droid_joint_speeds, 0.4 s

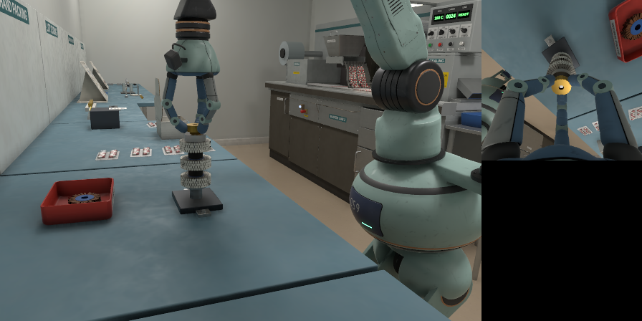R joints -13 17 93 -2 61 69, 479 109 154, 0 0 -100, 57 -82 0, 24, tips 0 -20 146, 17 10 146, -17 10 146. Torso joints 255. Base. Camera 533 784 264, -20 -95 -26, -98 20 2

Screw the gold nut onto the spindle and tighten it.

[0.00, 0.01, -0.01, 0.00, 0.01, 0.85, 0.94, 0.000, -0.015, 0.010, 0.018, 0.009, 0.017, -0.020, 0.008, 0.019, 0.000, 0.000, 0.000, 0.000]
